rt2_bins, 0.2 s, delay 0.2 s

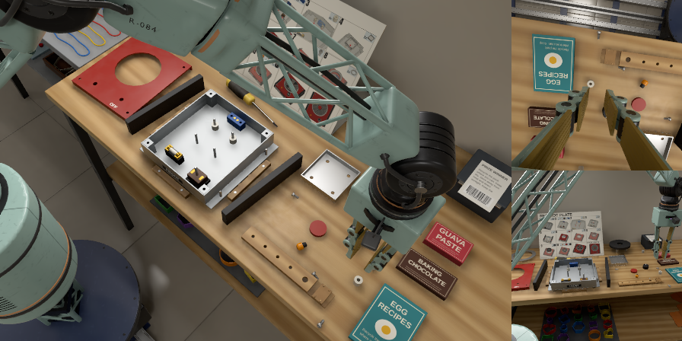R -214 -830 123, 2 1 -100, 75 66 2, 30. Base. Camera -534 -585 947, 54 -6 -84, -12 -99 0

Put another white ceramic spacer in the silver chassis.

0 127 128 109 128 128 128 211 128 128 128
